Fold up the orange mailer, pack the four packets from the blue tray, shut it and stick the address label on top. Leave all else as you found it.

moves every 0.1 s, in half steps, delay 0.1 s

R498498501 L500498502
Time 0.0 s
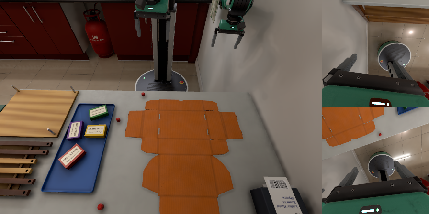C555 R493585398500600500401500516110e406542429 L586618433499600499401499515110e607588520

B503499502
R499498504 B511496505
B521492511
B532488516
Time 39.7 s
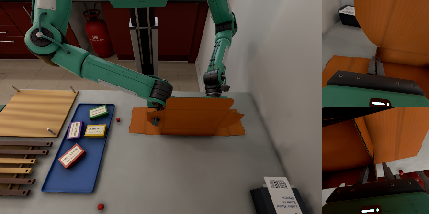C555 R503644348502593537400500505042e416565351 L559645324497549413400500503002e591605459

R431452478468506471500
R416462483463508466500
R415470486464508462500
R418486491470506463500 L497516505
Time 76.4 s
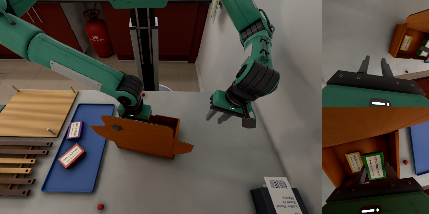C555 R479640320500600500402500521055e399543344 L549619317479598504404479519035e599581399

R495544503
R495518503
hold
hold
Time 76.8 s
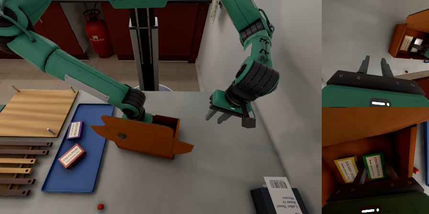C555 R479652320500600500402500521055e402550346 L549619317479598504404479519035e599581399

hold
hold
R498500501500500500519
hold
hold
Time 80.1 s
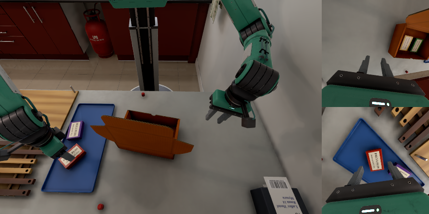C555 R412642292500600500421500561074e362538357 L548619317480598504404479519035e599581399

R501556504
R501530504
hold
hold
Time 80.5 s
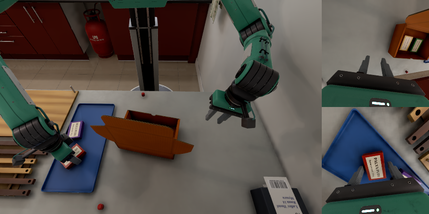C555 R412652292500600500421500561074e366545356 L548619317480598504404479519035e599581399

hold
R498498501500502500478
hold
R500498502
hold
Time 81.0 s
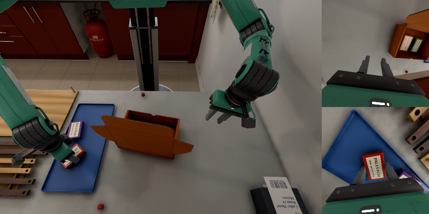C555 R412652292500600500421500562055e366545356 L548619317480598504404479519035e599581399

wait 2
R501490502
R501446502
R500400506500498500500
R501392529500492500500e461434509
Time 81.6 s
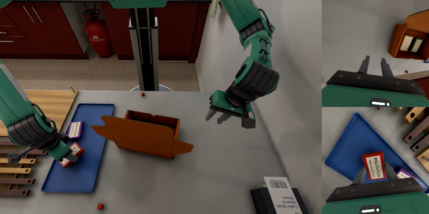C555 R412645292500600500421501561055e364543357 L548619317479598504404479519035e599581399

R504414557500486500500
R513448586502480500500
R523474605502474500500
R544490608502470500500
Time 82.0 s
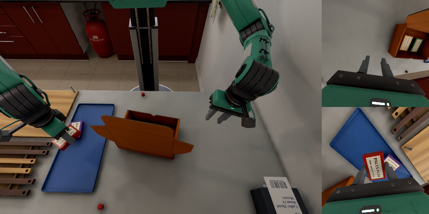C555 R414630306500600500414500551055e354531361 L548619317479598504404479519035e599581399

R565494599500468500500
R587496586500470500500
R600498571502472500500e549502463
R608498546502478499500
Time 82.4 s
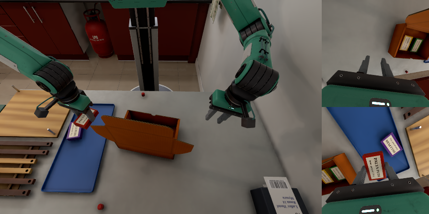C555 R429629326500600499405500531055e353530362 L548619317480598504404479519035e599581399

R610498522500486500500
R614498498500492500500
R619498479
R621498469
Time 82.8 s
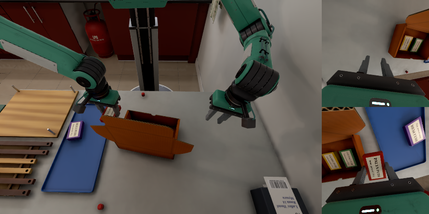C555 R453629328500600500402500521055e370532352 L548619317480598504404479519035e599582399

R620500467e617516464
R621498465
R621498465
R613504469
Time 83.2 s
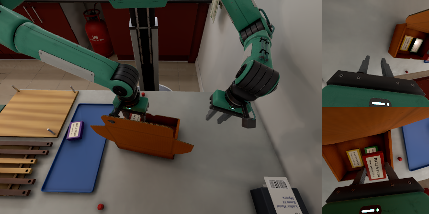C555 R480629321500600501402500521055e394536344 L549619317480598504404479519035e599581399

R600516472
R565550481
R527582492
R502578499
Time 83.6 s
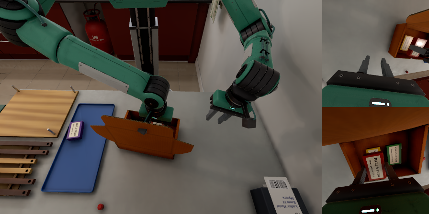C555 R499637316500600501402499522055e416543343 L549619317479598504404479519035e599581399

R496552499
R496524501
hold
hold
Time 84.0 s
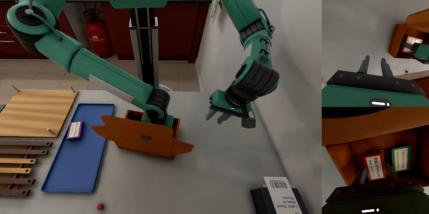C555 R499647315500600500402500522055e421550345 L548619317479598504404479519035e599581399

hold
hold
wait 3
R495496503
hold
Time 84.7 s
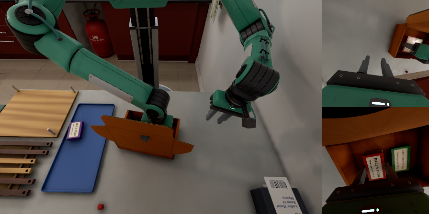C555 R499647315500600500402500522055e420550345 L549619317479598504404479519035e599581399

R498498501
hold
R500498502500500500519
hold
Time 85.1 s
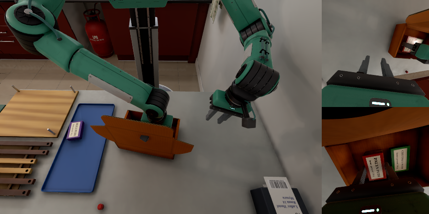C555 R499647315500600500402500522055e420550345 L549619317479598504404479519035e599581399

hold
hold
R495470503
R493418502
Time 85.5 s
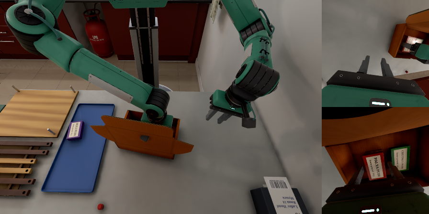C555 R499646316500600500402500522074e420550345 L549619317479598504404479519035e599581399

R473400510
R437426521
R401462530
R379486537e386470508
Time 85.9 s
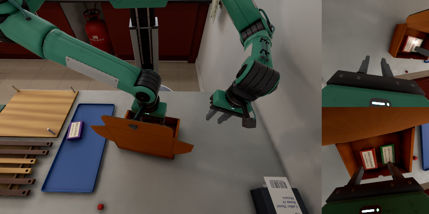C555 R490629318500600500402500521074e409540342 L549619317479598504404479519035e599581399

R368496540
R367500542
R368500540
R368500540502498500500
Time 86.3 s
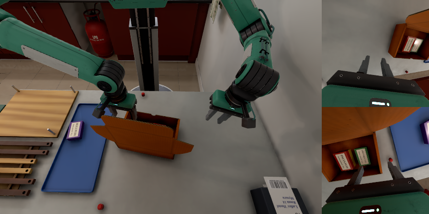C555 R462629326500600500402500521074e384534346 L548619317479598504404479519035e599582399

R370502531502494500500
R372508517500488500500
R375514497500480500500e416484553
R375520478500470500500
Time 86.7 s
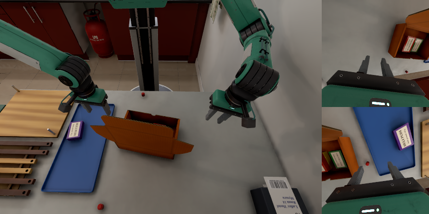C555 R434630331501600500401501515074e359531357 L548619317479598504404479519035e599582399

R377524462500464500500
R377526458500462500500
R403520467500468502500
R454508486500484502500
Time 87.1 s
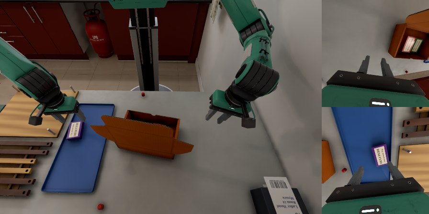C555 R408635323501600500401501489074e345529368 L548619317479598504404479519035e599582399

R492500498
hold
hold
hold
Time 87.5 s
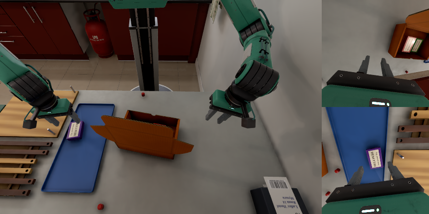C555 R405636322500600500401500485074e343530370 L548619317480598504404479519035e599582399

hold
R503498503
hold
hold
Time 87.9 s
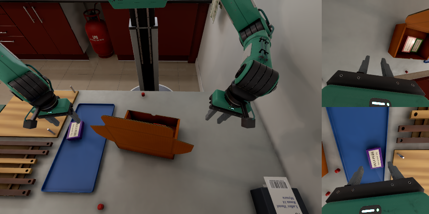C555 R405636322500600500401500485074e343530370 L548619317480598504404479519035e599582399

hold
R500536500e516516487
R499572498e528532478
R498576500
